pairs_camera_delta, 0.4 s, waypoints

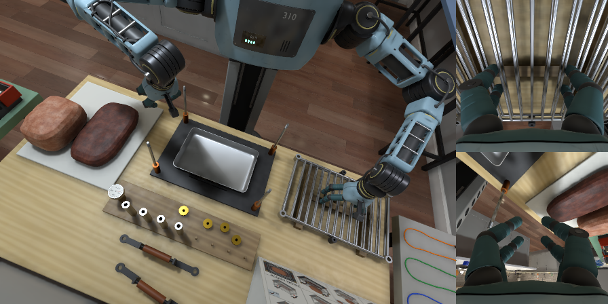R -200 -163 659, -32 6 95, -86 40 -32, 28, tips 19 -22 131, 19 22 131, -19 23 131, -19 -22 131. L 381 175 771, -14 48 87, -92 -40 7, 99, tips 19 57 131, 19 -58 131, -19 -57 131, -19 58 131. Base. Camera 744, 13 -48 -87

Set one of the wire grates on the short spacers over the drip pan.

R: position x=-78 y=-32 z=-21 rotation rx=+0.3 ry=-0.4 rz=+0.2 grip=+1 thumb thumb_x=+0 thumb_y=+0 thumb_z=+0 index index_x=+0 index_y=+0 index_z=+0 middle middle_x=+0 middle_y=+0 middle_z=+0 ring ring_x=+0 ring_y=+0 ring_z=+0 | L: position x=-1 y=+0 z=+0 grip=-19 thumb thumb_x=+0 thumb_y=-32 thumb_z=+0 index index_x=+0 index_y=+49 index_z=-3 middle middle_x=+0 middle_y=+50 middle_z=-4 ring ring_x=+0 ring_y=-49 ring_z=-4 | base forward=+0 left=+0 turn_left=+0.0
